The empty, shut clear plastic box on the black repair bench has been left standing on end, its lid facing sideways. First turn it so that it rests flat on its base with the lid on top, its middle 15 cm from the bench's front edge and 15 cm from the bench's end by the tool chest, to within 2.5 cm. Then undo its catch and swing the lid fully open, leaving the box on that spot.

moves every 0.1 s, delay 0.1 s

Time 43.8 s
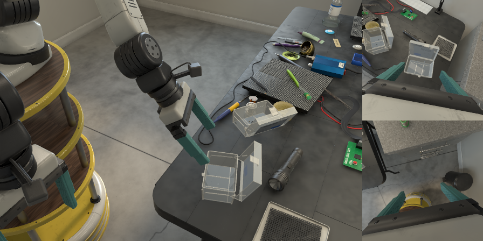C541 R445620323500600500450500414110e381514372 L519633387555582489481500402110e442522452

hold
hold
hold
hold
hold
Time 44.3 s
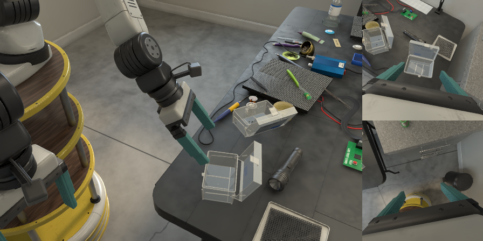C541 R445620323500600500450500414110e381514372 L519633387555583489481500402110e442522452

done
